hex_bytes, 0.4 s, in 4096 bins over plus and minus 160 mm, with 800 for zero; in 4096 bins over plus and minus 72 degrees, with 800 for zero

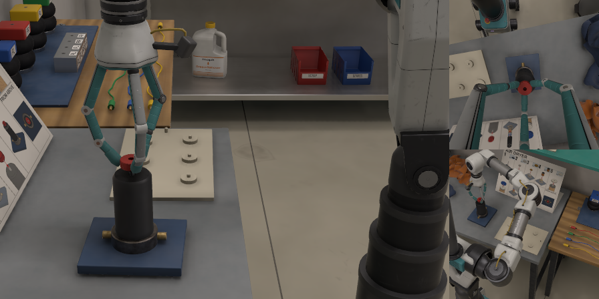R -123 448 853, 1 100 -1, -61 -1 -79, 25, tips 0 -18 199, 18 10 199, -16 10 199. Base. Camera 606, 1 45 89, 100 -2 0

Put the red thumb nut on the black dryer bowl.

7FF80A8097FC8018B2F0A80D8077FB7CA7F17E781F7E17F2800800800
